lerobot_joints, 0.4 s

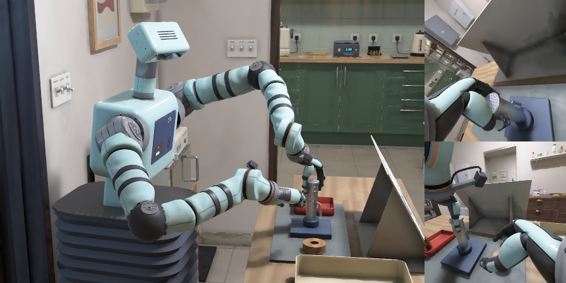R joints 42 57 -37 116 71 -45 81, 506 -95 143, -3 77 -64, 100 8 5, 25, tips 13 13 104, 12 65 105, 5 37 62. L joints 119 25 -112 83 121 -100 163, 546 54 144, 0 0 -100, -57 -82 0, 39, tips 13 -14 104, 18 -65 106, 3 -65 105. Torso joints 236. Camera 726 -1706 729, -26 93 -24, 96 26 -1
{"right_j1.pos": 41.9, "right_j2.pos": 57.3, "right_j3.pos": -37.1, "right_j4.pos": 115.9, "right_j5.pos": 71.1, "right_j6.pos": -45.0, "right_j7.pos": 81.1, "right_grip.pos": 31, "right_thumb_x.pos": 13.1, "right_thumb_y.pos": 13.3, "right_thumb_z.pos": 104.3, "right_index_x.pos": 12.5, "right_index_y.pos": 65.5, "right_index_z.pos": 105.3, "right_middle_x.pos": 5.1, "right_middle_y.pos": 36.6, "right_middle_z.pos": 62.0, "left_j1.pos": 118.7, "left_j2.pos": 25.5, "left_j3.pos": -111.5, "left_j4.pos": 83.1, "left_j5.pos": 120.6, "left_j6.pos": -99.9, "left_j7.pos": 163.5, "left_grip.pos": 48, "left_thumb_x.pos": 12.6, "left_thumb_y.pos": -13.7, "left_thumb_z.pos": 104.5, "left_index_x.pos": 17.8, "left_index_y.pos": -64.9, "left_index_z.pos": 105.6, "left_middle_x.pos": 3.0, "left_middle_y.pos": -64.7, "left_middle_z.pos": 105.3, "t1.pos": 236.4}

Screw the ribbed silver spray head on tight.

{"right_j1.pos": 41.9, "right_j2.pos": 57.3, "right_j3.pos": -37.1, "right_j4.pos": 115.9, "right_j5.pos": 71.1, "right_j6.pos": -45.0, "right_j7.pos": 81.1, "right_grip.pos": 32, "right_thumb_x.pos": 13.2, "right_thumb_y.pos": 14.0, "right_thumb_z.pos": 104.3, "right_index_x.pos": 12.5, "right_index_y.pos": 66.0, "right_index_z.pos": 105.2, "right_middle_x.pos": 4.8, "right_middle_y.pos": 36.8, "right_middle_z.pos": 61.4, "left_j1.pos": 118.5, "left_j2.pos": 25.7, "left_j3.pos": -111.3, "left_j4.pos": 83.2, "left_j5.pos": 120.0, "left_j6.pos": -99.7, "left_j7.pos": 162.7, "left_grip.pos": 36, "left_thumb_x.pos": 12.6, "left_thumb_y.pos": -15.6, "left_thumb_z.pos": 104.6, "left_index_x.pos": 17.8, "left_index_y.pos": -57.5, "left_index_z.pos": 105.6, "left_middle_x.pos": 3.0, "left_middle_y.pos": -57.4, "left_middle_z.pos": 105.3, "t1.pos": 236.4}
